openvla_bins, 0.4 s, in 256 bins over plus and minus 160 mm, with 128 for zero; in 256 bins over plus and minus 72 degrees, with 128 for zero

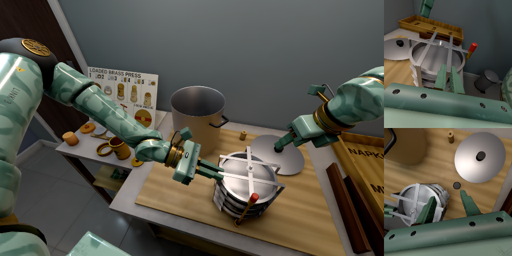R 281 45 444, -15 49 86, 97 -9 22, 54. L 76 129 433, 92 38 8, -21 66 -72, 9. Base. Camera 1409, 0 -73 -68

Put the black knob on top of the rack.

147 120 143 113 150 141 125 128 128 128 128 128 128 0 128 128 128
